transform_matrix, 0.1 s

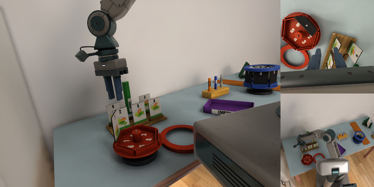R 410 359 170, 1 -1 -100, 80 60 0, 30. Camera -104 379 311, 94 -20 -27, -24 -96 -12
matrix: -0.602 0.799 0.006 0.410 0.799 0.602 -0.005 0.359 -0.008 0.002 -1.000 0.170; gripper: 0.030

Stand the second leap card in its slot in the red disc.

matrix: -0.358 0.934 0.004 0.444 0.934 0.358 -0.007 0.350 -0.008 0.002 -1.000 0.143
